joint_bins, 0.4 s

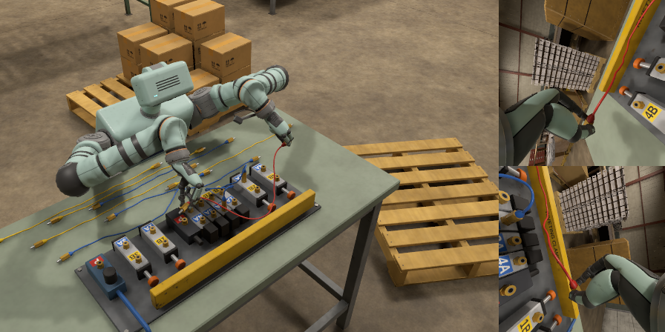R joints 126 65 -62 99 113 -126 75, 618 -189 168, 14 -44 -89, 96 27 2, 4, tips 13 27 104, 15 48 105, 6 38 53. L joints 137 64 -75 95 124 -136 95, 602 199 182, 2 46 -89, -100 0 -2, 4, tips 13 -26 104, 13 -49 106, 5 -38 53. Torso joints 73. Base. Camera 1395 -678 1036, -57 52 -63, 66 75 2

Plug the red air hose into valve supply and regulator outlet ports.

135 132 125 135 140 122 136 0 128 124 130 127 132 131 128 128 128 127 127 126 129 130 128 129 0 128 128 128 128 128 128 128 128 128 128 128 128 128
